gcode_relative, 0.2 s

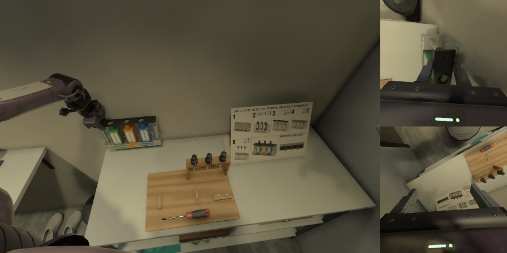R 414 -300 598, 0 0 -100, 0 100 0, 110. L 559 573 229, 31 14 -94, 87 37 34, 41. Base. Head 16 47. Camera 133 24 814, 65 19 -73, 28 -96 0

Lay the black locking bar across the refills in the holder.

T2 G91 G1 X-0.3 Y-0.8 Z-4.2 A0.4 B-1.0 C0.0 S31.2
